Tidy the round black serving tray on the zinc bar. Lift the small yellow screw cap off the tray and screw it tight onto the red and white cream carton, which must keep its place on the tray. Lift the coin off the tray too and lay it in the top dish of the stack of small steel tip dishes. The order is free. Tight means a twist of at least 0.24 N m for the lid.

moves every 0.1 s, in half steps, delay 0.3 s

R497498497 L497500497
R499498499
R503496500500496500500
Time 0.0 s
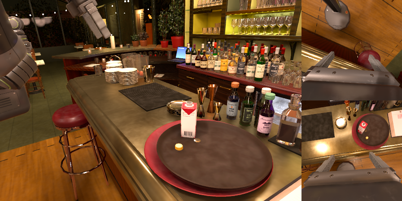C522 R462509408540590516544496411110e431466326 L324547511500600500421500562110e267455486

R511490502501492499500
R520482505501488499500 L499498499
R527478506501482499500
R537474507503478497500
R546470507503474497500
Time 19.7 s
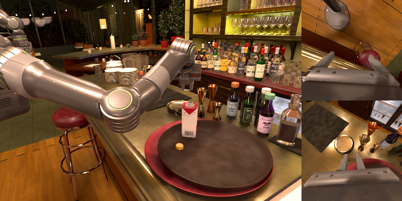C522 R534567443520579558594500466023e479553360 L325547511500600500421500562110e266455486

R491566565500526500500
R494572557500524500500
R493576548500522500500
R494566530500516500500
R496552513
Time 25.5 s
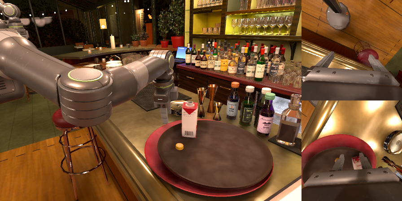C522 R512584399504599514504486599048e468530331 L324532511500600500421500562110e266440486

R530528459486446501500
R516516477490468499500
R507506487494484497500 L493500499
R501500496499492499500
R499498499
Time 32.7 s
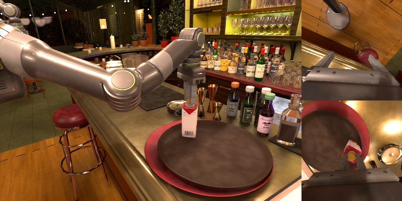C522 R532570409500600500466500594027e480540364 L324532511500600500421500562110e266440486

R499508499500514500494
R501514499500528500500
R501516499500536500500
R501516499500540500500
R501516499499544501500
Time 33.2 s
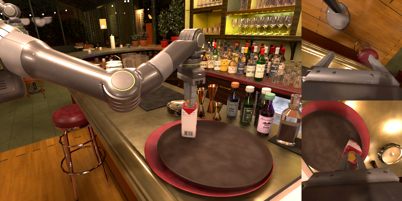C522 R532570409500600500475500597027e480540365 L324532511500600500421500562110e266440486

R501516499500546503500
R501516499500550500500
R501516499500554500500
R501516499500558500500
R501516499500562500500
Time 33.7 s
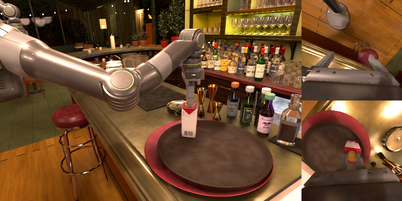C522 R532570409500600500512500599026e480540365 L324532512500600500421500562110e267440486

R501516499501564501500
R500516497501566501500
R500516497500570500500
R501516499500572500500
R501516499500574500500
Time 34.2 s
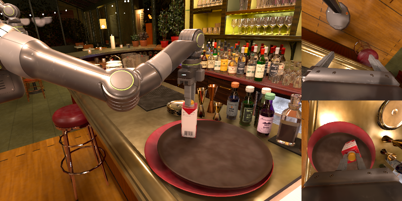C522 R532570409500600500563500577026e480540365 L324532512500600500421500562110e266440486

R500516497500576500500
R500516497501578501500
R501516496501578501500
R500516497500580500500
R500516497500582500500
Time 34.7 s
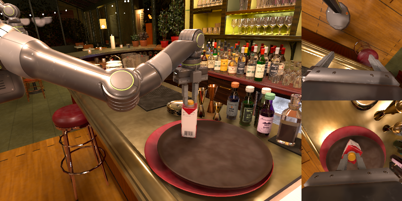C522 R532570409500600500598500519026e480540365 L324532512500600500421500562110e266440486

R500516497500582500500
R500516497500582500500
R500516497500582500500
R500516497500582500500
R500514497500580500500
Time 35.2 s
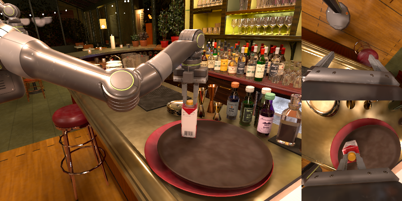C522 R532570409500600500585500447026e480540365 L324532512500600500421500562110e266440486

R500514497500580500500
R500514497500578500500
R500514497500576500500
R500516497500574500500
R500516497500574500500
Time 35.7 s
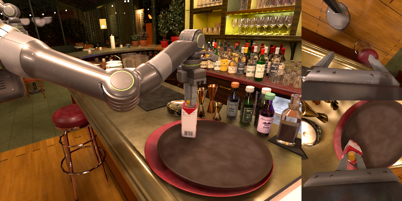C522 R532570409500600500518500402026e480540365 L324532512500600500421500562110e266440486

R501520499500572500500
R503522497499568501500
R503526497500566503500
R504530498500562500500
R504534498500558500500
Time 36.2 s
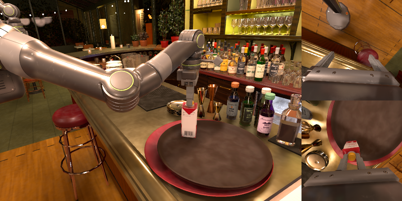C522 R532570409500600500453500412026e480541365 L323532511500600500421500562110e266440486

R506536497500556503500
R507538498500554503500
R507538498499550501500
R507538498499546501500
R507538498501542501500
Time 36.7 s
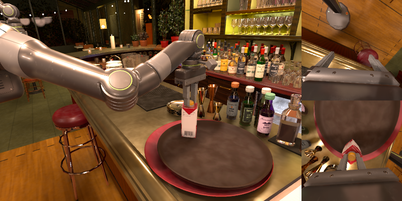C522 R532571409500600500417500445026e480541366 L323532512500600500421500562110e267440486

R507538498501538501500
R506538497499534501500
R503538497499522501500
hold
hold
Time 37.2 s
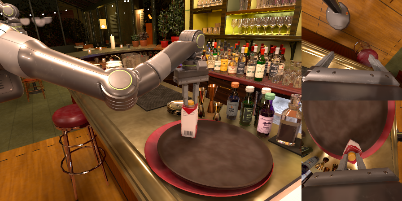C522 R533571409501600500402501480026e480541366 L323532512500600500421500562110e267439485

R497518494
R491502495500504503514
R493498496
hold
hold
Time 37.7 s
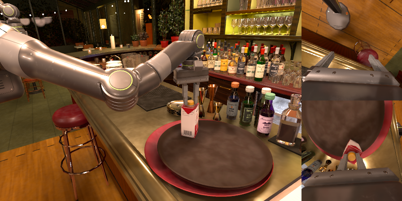C522 R532571409501600500401501486026e479541365 L324532512500600500421500562110e267440486

hold
hold
R497496500499500499520
R499488501501500496500
R497474500502500491540
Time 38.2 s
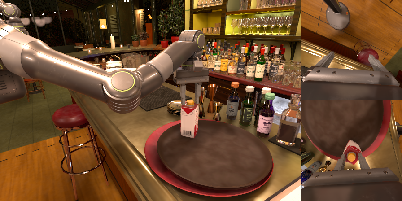C522 R532570409500600500401500487040e479540364 L324532511500600500421500562110e266440486

R490454496504500484540
R483440495505500477536
R470440491503500476500
R460448490505500477500
R464462494505500483500
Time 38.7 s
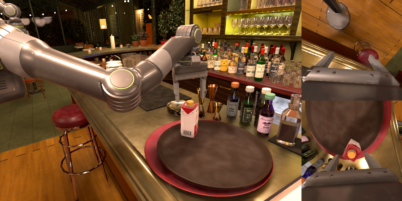C522 R532563409509600502401510487096e479536357 L325532511500600500421500562110e266440486

R476476497504500490500
R487488499501500496500
hold
hold
hold
